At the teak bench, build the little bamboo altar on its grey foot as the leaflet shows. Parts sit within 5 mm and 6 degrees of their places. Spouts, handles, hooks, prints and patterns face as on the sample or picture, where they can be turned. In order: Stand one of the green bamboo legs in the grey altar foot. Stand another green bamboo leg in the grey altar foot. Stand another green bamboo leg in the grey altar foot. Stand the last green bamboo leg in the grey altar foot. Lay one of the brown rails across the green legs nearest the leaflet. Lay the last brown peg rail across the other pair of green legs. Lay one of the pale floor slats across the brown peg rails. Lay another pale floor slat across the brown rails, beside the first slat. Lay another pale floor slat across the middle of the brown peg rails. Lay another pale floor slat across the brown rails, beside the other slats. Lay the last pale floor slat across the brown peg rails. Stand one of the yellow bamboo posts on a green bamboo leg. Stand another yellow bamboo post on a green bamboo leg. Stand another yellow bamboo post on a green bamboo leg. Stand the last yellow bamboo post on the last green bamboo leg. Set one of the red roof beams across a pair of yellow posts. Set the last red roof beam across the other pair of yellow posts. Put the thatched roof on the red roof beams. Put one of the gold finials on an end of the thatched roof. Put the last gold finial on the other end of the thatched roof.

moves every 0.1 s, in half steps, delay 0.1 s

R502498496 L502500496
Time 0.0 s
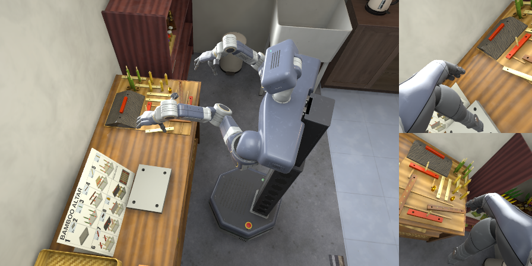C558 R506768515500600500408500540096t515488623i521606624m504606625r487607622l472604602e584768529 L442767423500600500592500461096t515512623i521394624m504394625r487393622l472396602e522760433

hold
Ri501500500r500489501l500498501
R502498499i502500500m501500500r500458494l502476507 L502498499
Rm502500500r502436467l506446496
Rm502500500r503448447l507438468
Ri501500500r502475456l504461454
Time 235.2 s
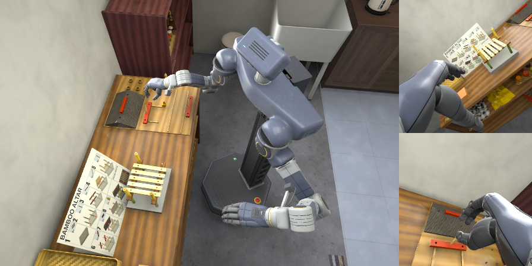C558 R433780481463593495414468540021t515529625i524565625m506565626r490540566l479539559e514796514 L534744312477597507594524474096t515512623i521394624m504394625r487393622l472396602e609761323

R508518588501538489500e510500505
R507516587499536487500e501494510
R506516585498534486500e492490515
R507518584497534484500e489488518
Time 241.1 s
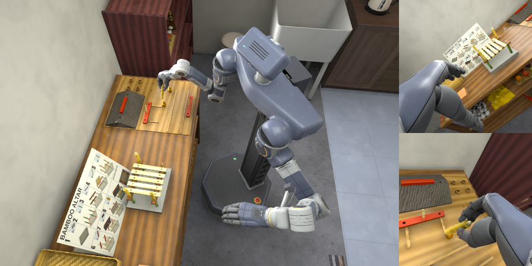C558 R445792504480596482434500575008t516536624i523561625m506558625r490542558l478541553e523802503 L534744312477597506594524474096t515512623i521394624m504394625r487393622l472396602e609761323

R509482410487466509500e501506483
R509480407490464506500t500508498e490500495
R506480404493464504500t500506498i500497499m500497499e476494513
R507482401498464501500t500505498e457484533
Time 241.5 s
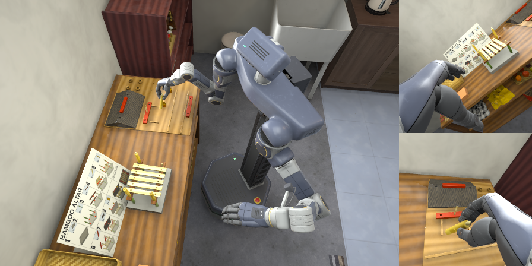C558 R446788483480593470417500555008t516536624i523561625m506558625r490543557l478541552e523804500 L534744312477597506594524474096t515512623i521394624m504394625r487393622l472396602e609761323

R508482403502464499500m500498499r500500501e438476538
R508484403506464498500t500504499r500499502l501499501e417468530
R506484404510464496500t500505499l501499502e401460518
R506484404514466495500t500506498i499497499m500497498l501500501e392454499
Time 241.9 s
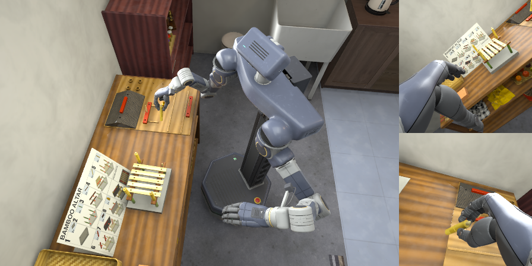C558 R447785461490595469405500531009t516535624i524560625m506558625r490542558l478541552e510799507 L534744312477597506594524474096t515512623i521394624m504394625r487393622l472396602e609761323

R506484407517468495500t500507498m500497499e392450480
R508486406517468498500r500500499e399450464
R509488404518468500500i499496499e407450448
R508488403518468500500r499501499l500500499e416450435
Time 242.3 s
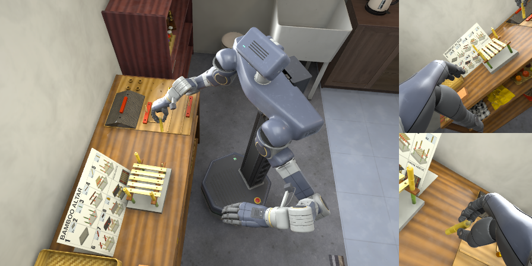C558 R448782440499598481400500507008t516536624i524561625m506558625r490542558l479541553e486788505 L534744312477597506594524474096t515512623i521394624m504394625r487393622l472396602e609761324

R510488399517468501500e428450427
R510490396515468502500e441452421
R510492393514468504500e454454418
R511494392511470504500t500506498i499497499e466460418
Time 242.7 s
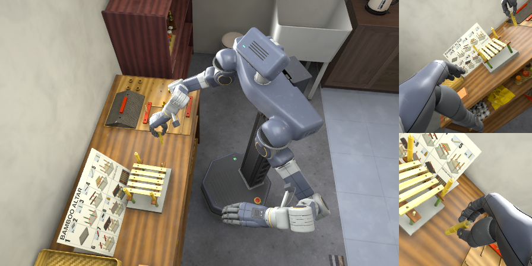C558 R449780418502600495401501483008t516536624i524560625m506558625r490543557l478541552e469777490 L534744312477597506594524474096t515512623i521394624m504394625r487393622l472396602e609761324

R513498396507472502500e478466426
R509506413503478503500t500505499
R506512434500482503500l500500501
R502514463
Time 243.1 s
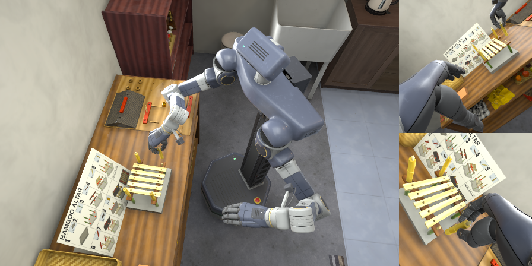C558 R450780397500600501406501465009t515535624i523560625m506558625r489543557l478541552e463769473 L534744312477597507594524474096t515512623i521394624m504394625r487393622l472396602e609761324

R501512489497496500500
hold
Rm500498499r500499501
R501498502t500505498i500498499
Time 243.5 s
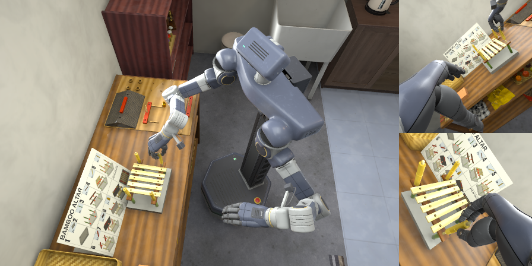C558 R450782393501600500408501462009t515535625i523560625m506558625r489543558l478541553e464770471 L534744312477597506594524474096t515512623i521394624m504394625r487393622l472396602e609761324

Rl501499501
R501500502t500504499r500500501
R501502504t500506499i500497500
R501504504t500508498i499495499m500496498r500500499
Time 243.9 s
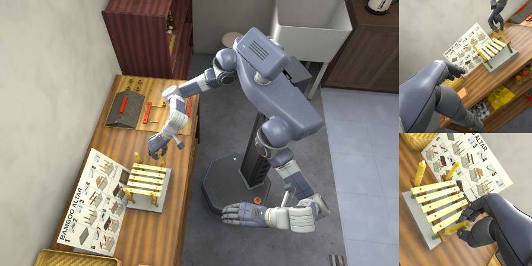C558 R450782393500600500408500462009t515535624i524561625m506558625r490542559l478540554e464770471 L534744312477597507594524474096t515512623i521394624m504394625r487393622l472396602e609761324

R503508503r500501498l500501498
R504514505500500503500t500506498i499497499m500497499
R504514505t500505498m500498499l500501499
R501514504t500504498i500498499
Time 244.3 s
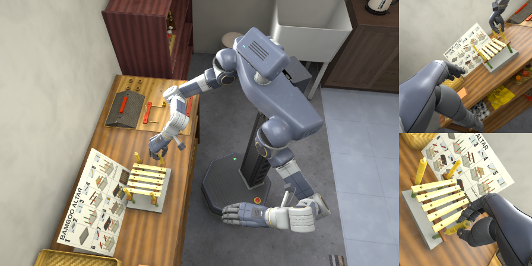C558 R451785393499600500408499462008t515536624i524560625m506558625r490542558l478541552e465771472 L534744312477597507594524474096t515512623i521394624m504394625r487393622l472396602e609761324

R500514503t500504499r500499501l501499501
R500512503r500499502l501499502
R500508503t500508498i499496499m500497499r500500501l501500501
R503506503t501509497m500497499r500501499l500501499
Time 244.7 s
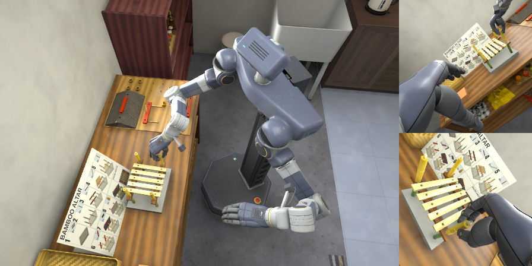C558 R450787393499600500408499462009t515535624i524560625m506558625r490542559l479540553e466773473 L534744312477597507594524474096t515512623i521394624m504394625r487393622l472396602e609761324

Rr500501498
Rt501507498r500501498l500501498
hold
Ri499495498r500500499
Rt500505499i499496499
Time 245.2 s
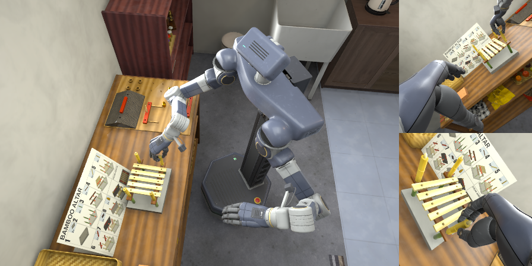C558 R451788393499600500408499462008t515536624i524561625m506558625r490543557l478542551e466773473 L534744312477597507594524474096t515512623i521394624m504394625r487393622l472396602e609761324

Rt500502500i500499500m500499500
R500500503t500499500i500501500m500501500
Rt500498500i500503500m500503500r500500501
R500496503m500503500
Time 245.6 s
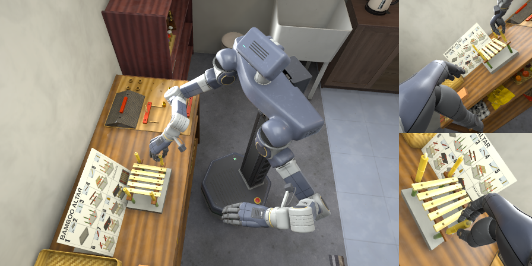C558 R450788393499600500408499462009t515535625i524561625m506558625r490543556l478542551e466773473 L534744312477597507594524474096t515512623i521394624m504394625r487393622l472396602e609761324

R503490503
R504482502i500499500
R503472500t500499500i500499500m500501500r500500502l500499501e488480489
R503466500t500504500i500497500m501497500r500498509l501497508e487476488
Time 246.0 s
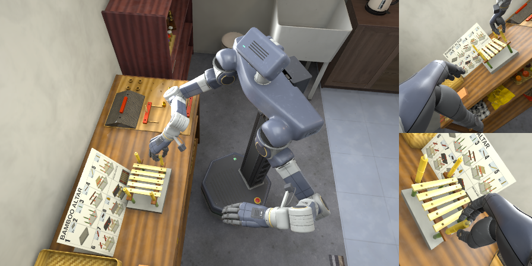C558 R451786393499600500408499462013t515534624i524563625m506561625r490543557l478542551e466772472 L534744312477597507594524474096t515512623i521394624m504394625r487393622l472396602e609761324

R504470502t500505500i500496500m501496500
R504478502i500496500m500496500r500498506
Rt500505500i500495500m500495500
R501498502502500499500t500504500i500495500m500495500l500500501
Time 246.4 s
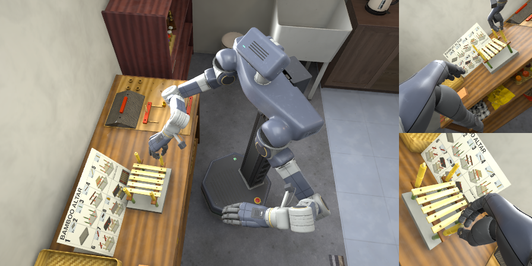C558 R451780393499600500408499462006t515538624i524559625m507558625r490540566l479539559e463768470 L534744312477597507594524474096t515512623i521394624m504394625r487393622l472396602e609761324

R500502503t500504500i500495500m500495500
R500502503t500503500i500495500m500496500
Ri499499500m500499500
R503504503t500506498i499498499m500499499r500500498l500500499
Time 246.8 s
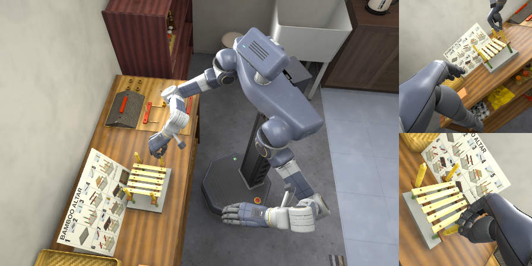C558 R451780393500600501408500462000t515541625i524554626m506552625r490540566l479539560e463768470 L534744312477597507594524474096t515512623i521394624m504394625r487393622l472396602e609761324

Rr500500497l501500497
R500504503t500507498i499497499m500497499
R500506503r500500497
R501510504r500500497l500500498
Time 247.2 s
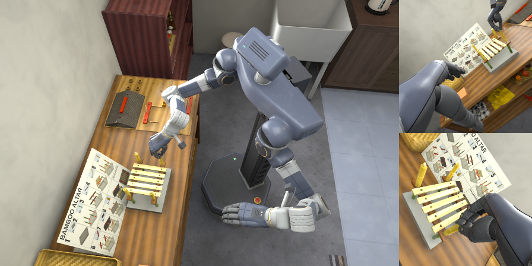C558 R451781393500600501408500461000t515544624i524555626m506552625r490540564l479539557e463769470 L534744312477597507594524474096t515512623i521394624m504394625r487393622l472396602e609761324

R502514506t501502499m499500500
R501522507r500501498l500501498
R501528507
R500530506t500503499m500499500l500501499
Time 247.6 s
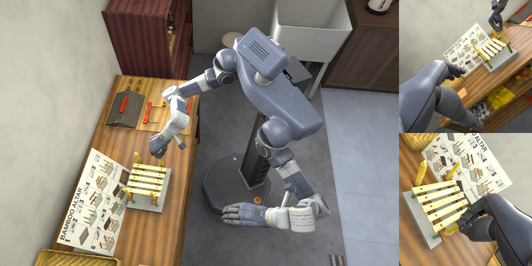C558 R451783393499600500408500462000t516545624i523551625m506550625r490540561l479539555e464770471 L534744312477597507594524474096t515512623i521394624m504394625r487393622l472396602e609761324

R501524504r500501499
R501518504
Rt500504499
R501518504
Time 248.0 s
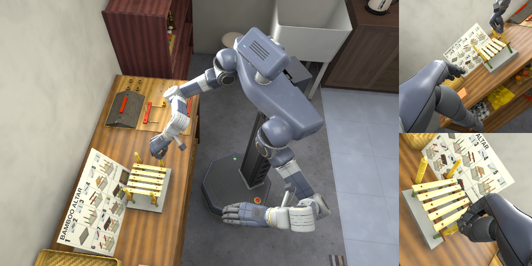C558 R451786393499600500408499462000t515544624i522549624m506549624r490541560l479540554e465772472 L534744312477597506594524474096t515512623i521394624m504394625r487393622l472396602e609761324

Rl500500499
hold
R501514504i501502501
R504504505
R507494505
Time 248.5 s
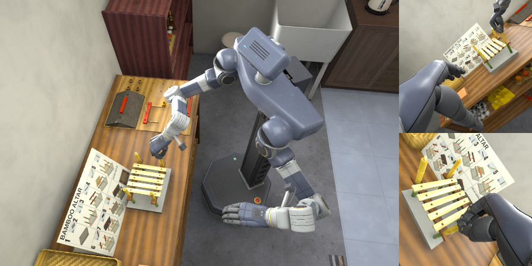C558 R451786394499600500408499462000t515544624i523549624m506549624r490541559l478540553e465772472 L534744312477597507594524474096t515512623i521394624m504394625r487393622l472396602e609761324

R505484503
R503474503e489482496
R499454511
R492438528498504501500t500502499l500500501
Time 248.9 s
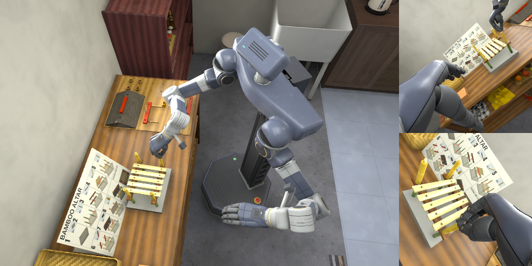C558 R452782394500600501408500462000t516546624i524552625m506550625r490541559l478540553e464770471 L534744312477597507594524474096t515512623i521394624m504394625r487393622l472396602e609761324

R481450557497508503500t499496500i500503500m501504500r500500502
R469474586496510501500t499486501i501511501m501514501l501498503
R464496601493512504500t500485500i500513500m501519500r500497504l501498503e511524589
R463510604492512507500t499481501i500514500m500516500r500498504l501498503e526534600
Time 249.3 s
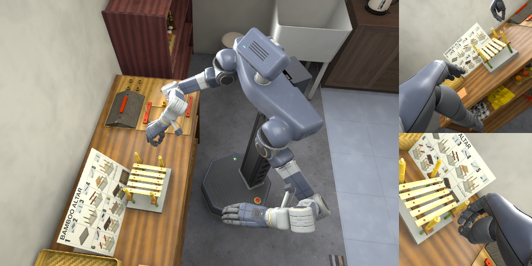C558 R447773407498600498406498467005t515538624i524559626m507558625r490541561l479539555e463768477 L534744312477597507594524474096t515512623i521394624m504394625r487393622l472396602e609761324

R465520603491512508500t500488500l500500502e544546599
R466526601489514509500e562552595
R467528598491516511500r500501501l500501501e574552587
R465530597494514508500r500501501e581550575
